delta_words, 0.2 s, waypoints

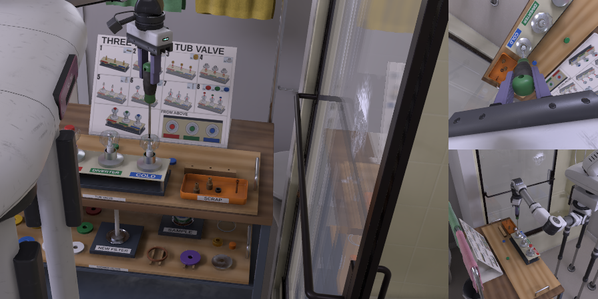R -140 540 1204, 0 100 0, -71 0 70, 31. Base. Camera 1700, 3 52 85, 100 -7 0

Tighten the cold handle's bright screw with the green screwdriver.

R up 7 away 1 ccw 3 close 9 B500500500
